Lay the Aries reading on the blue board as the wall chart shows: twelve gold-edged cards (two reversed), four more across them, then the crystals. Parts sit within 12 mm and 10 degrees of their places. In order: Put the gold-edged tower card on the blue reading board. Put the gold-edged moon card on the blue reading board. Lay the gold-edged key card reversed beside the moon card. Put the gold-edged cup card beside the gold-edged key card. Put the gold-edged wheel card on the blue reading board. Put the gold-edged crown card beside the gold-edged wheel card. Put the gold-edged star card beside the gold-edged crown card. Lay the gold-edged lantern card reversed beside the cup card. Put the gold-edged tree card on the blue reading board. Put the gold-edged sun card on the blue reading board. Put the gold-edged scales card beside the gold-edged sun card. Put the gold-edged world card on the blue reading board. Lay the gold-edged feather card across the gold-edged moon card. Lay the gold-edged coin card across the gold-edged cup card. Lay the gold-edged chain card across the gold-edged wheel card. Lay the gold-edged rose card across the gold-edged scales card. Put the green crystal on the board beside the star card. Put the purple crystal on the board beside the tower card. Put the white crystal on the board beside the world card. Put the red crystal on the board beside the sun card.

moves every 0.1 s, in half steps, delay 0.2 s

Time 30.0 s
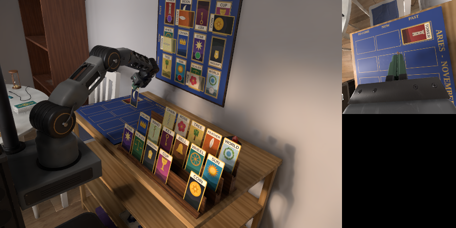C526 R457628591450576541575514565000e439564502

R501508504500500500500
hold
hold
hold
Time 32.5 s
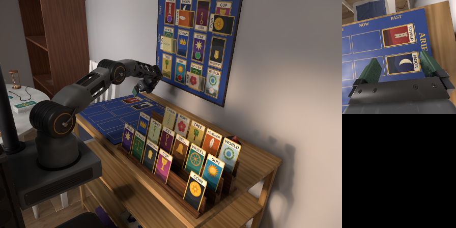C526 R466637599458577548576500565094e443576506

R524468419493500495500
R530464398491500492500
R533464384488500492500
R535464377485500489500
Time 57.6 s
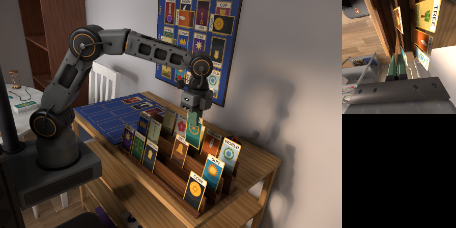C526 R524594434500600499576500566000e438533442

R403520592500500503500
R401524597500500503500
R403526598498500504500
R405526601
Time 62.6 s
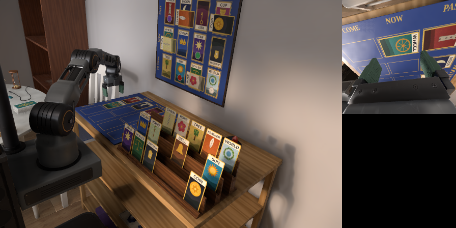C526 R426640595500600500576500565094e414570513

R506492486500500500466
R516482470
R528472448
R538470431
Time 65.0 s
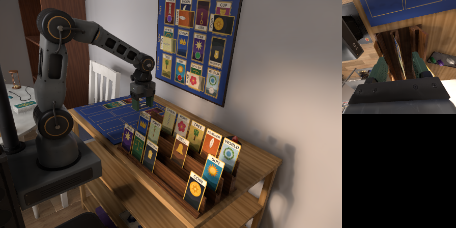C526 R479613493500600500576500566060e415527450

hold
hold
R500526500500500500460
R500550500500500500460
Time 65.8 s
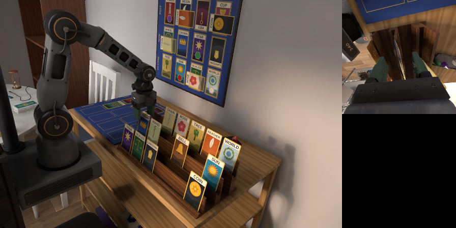C526 R480624491500600500575500566049e419528453

R491506492500500500460
hold
R499500499
hold
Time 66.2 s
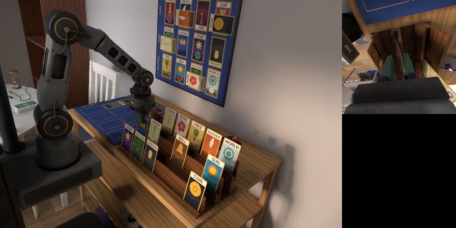C526 R478627490500600500575500566013e419527453

hold
hold
hold
hold
R500478500
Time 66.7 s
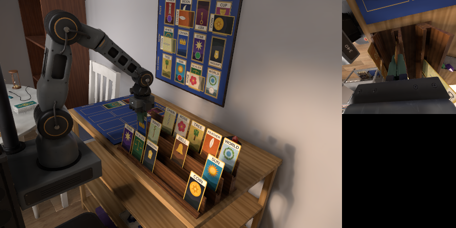C526 R478626490500600500576500566000e419527453

R499452501
R494428503
R488422508
R475436520499500501500
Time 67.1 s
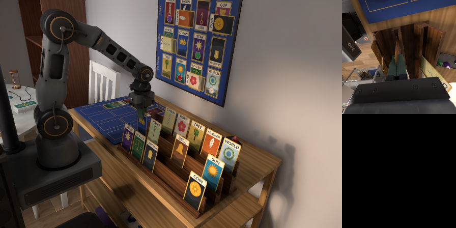C526 R477618490500600500575500566000e415527450

R457458533497500503500
R438488553495500507500
R424510568492500509500
R417528587489500512500
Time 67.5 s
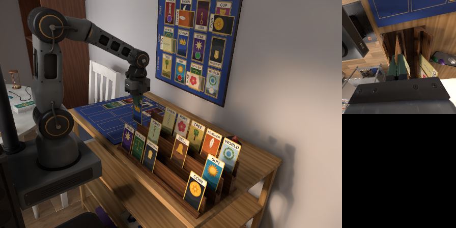C526 R469609497498600498576503566000e409526448

R416536602489500515500
R422540610489500515500
R430538617489500515500
R441538623489500515500
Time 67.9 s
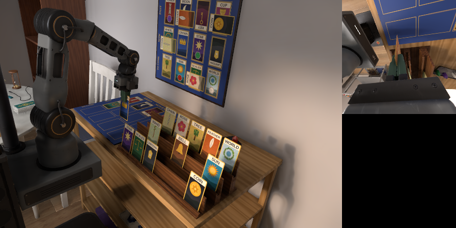C526 R452615516489599490575515565000e414528458

R450538628489502515500
R460538632489502515500
R467536631491500514500
R478536625494500511500
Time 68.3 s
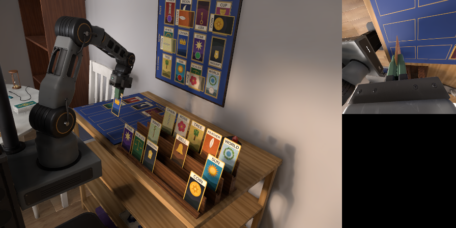C526 R442622542480596481573528563000e421537481

R485536612495500507500
R494540592497500505500
R496548568498500504500
R500546543
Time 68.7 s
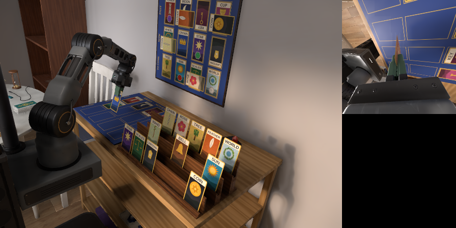C526 R438629565474594477571535561000e424554501

R500538524
R501522510
hold
hold
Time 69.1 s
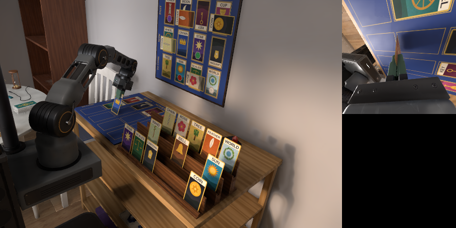C526 R437637571473593476571536561000e425562507

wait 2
R503502503497500503540
R504502504494500505540
R507502505494500508540
R505502503495500507540
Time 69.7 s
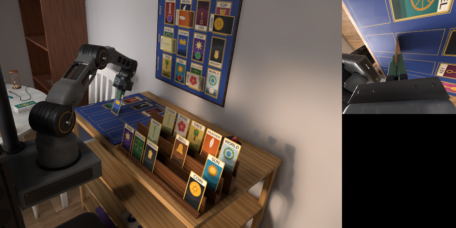C526 R438637571472593475570537561001e426564508

R507502505497500503540
R509502508500500500540
R512504511503500497540
R515506511504500496540
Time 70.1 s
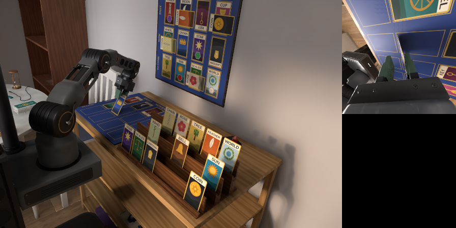C526 R439638573469591473569541559037e427568510

R515512514503500495540
R515516514503500497534
R515520514503500497500
R513524512504500496500
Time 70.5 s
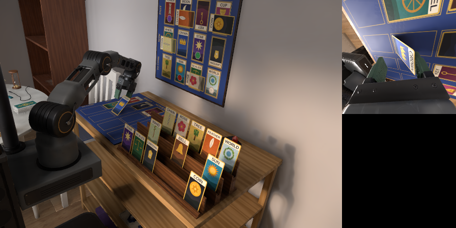C526 R442639575472593475570538560073e428572511

R512526511
R511528509503500497500
R511518509
R509504508
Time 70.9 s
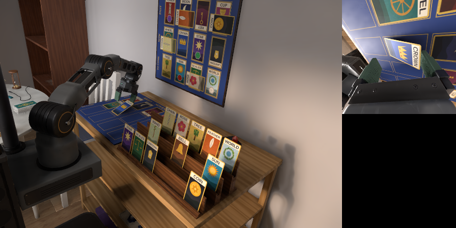C526 R445645577473594477571535561094e429576512

hold
hold
hold
R501492489500500497466
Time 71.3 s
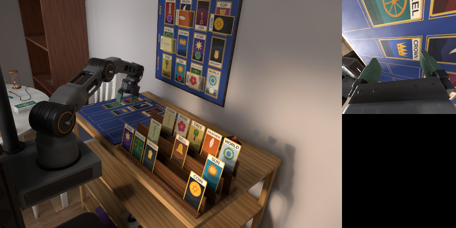C526 R446646579474594478571535561094e430578513

R504484475
R508476455503500497500
R513474440503500497500
R516472416504500496500
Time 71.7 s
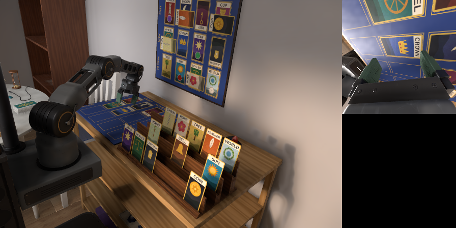C526 R447644575475594478571533562094e429570509

R518470398505500493500
R522468381506500492500
R524468374508500491500
R524470371509500489500
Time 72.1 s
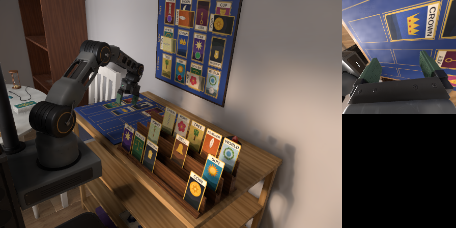C526 R450638557479596482573528563082e428550495

R524470368508500488500
R526468370508500488500
R526468370508500488500
R524468368509500489500
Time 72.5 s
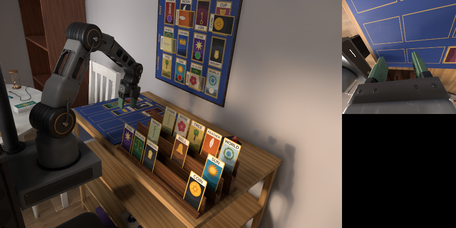C526 R455632531486598489575518564060e423534473

R524468368509500489500
R524470374506500489500
R523472382505500490500
R520480396505500493500
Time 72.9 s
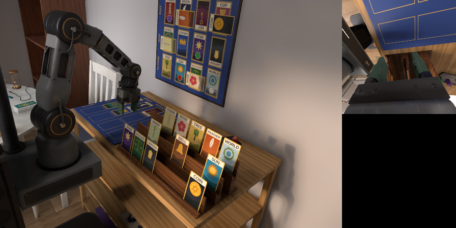C526 R460625503494600496576507565060e413527452

R516488410503500495500
R514500431502500496500
R511506452
R507506475
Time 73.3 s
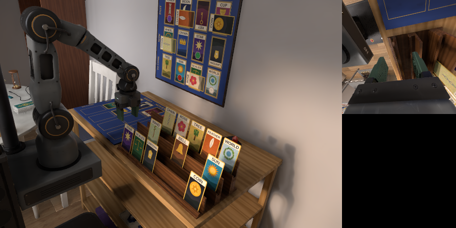C526 R464621483499600500576501565060e404526443

R503502492
hold
hold
R501526501500500500460
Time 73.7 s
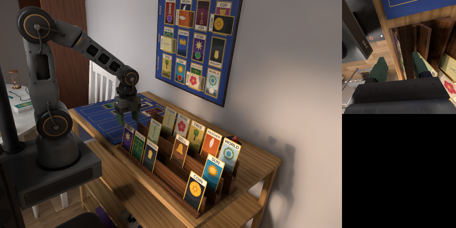C526 R465622478500600500576500565060e403526443

R500550500500500500460
R497560497500500500460
R496548496500500500460
R492532491500500500460
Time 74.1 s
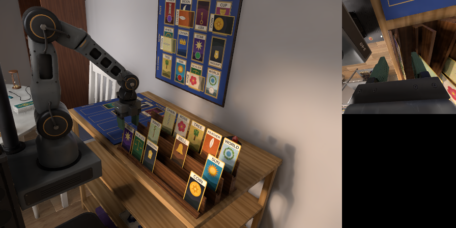C526 R465630478500600500576500565046e408526446

R492518491500500500463
R492506494
R495500497
hold
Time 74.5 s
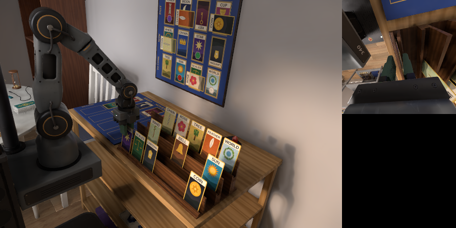C526 R463635477500600500576500565011e410526447

hold
hold
hold
hold
R500480500
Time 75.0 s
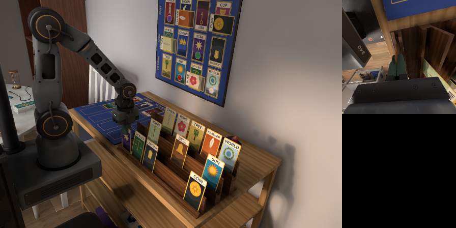C526 R463635476500600500576500565000e410526446

R500458500
R499434501
R496422504
R489424512
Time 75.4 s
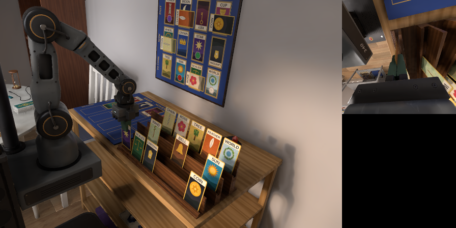C526 R463627477500600500576500565000e404526443

R480434523497500503500
R471458542494500505500
R463482560494500508500
R459504583492500512500
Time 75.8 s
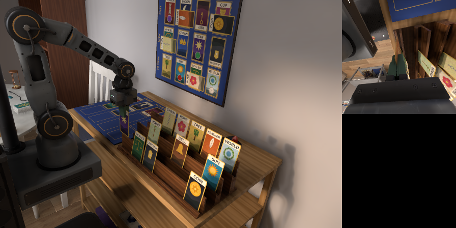C526 R459614481498600498576502565000e397526438

R460516600489500515500
R467528613486500518500
R477534618486500518500
R489536623488500516500
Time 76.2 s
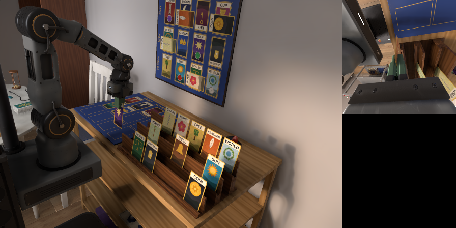C526 R451616501489599490575515565000e408526448

R499536625489500515500
R507536625491500514500
R513534623492500512500
R518534613492500509500
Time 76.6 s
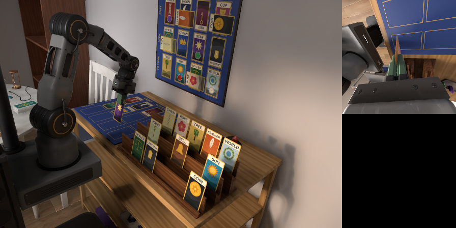C526 R450623526479596481573528563000e422533472

R520534600495500507500
R518540577498500504500
R515546556500502503500
R511544533
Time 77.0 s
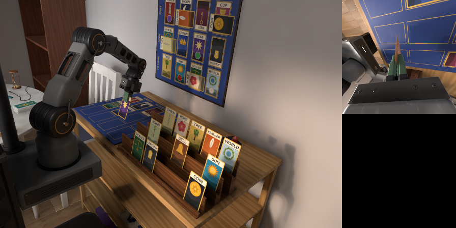C526 R453630547474594477571535561000e429546491

R508534517501500501500
R504520507
R501508501500500500500
R500502500
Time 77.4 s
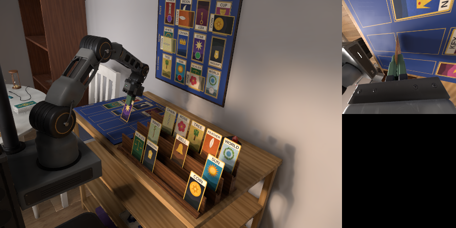C526 R455637551473593477571536561000e432552496

hold
R500500500500500500540
R501500501497500503540
R504500502497500505540
R507502505495500507540
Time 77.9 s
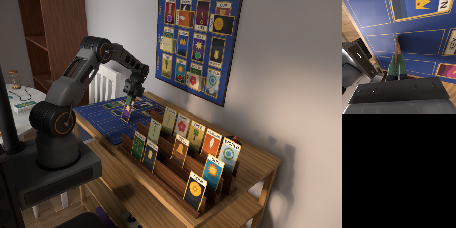C526 R455637551473593476571536561000e432553496

R507502505494500508540
R507502507494500505540
R509502508499500501540
R512504511500500500540
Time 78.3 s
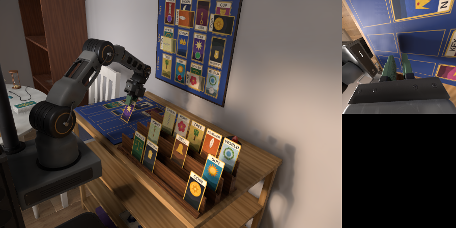C526 R456637552468591473569542559026e434557499

R516508512500500500540
R516514515500500500540
R516518515500500500536
R515524514
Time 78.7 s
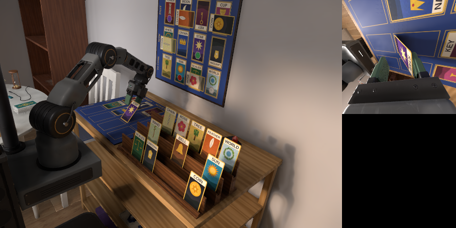C526 R458638554468590472569543559058e436559500

R516528512
R515532511
R512532511
R511520509
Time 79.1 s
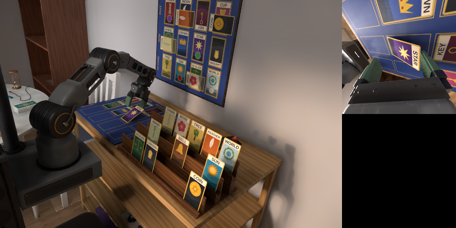C526 R462644557468590472569543559094e439567504

R509504508
R505496503
hold
hold
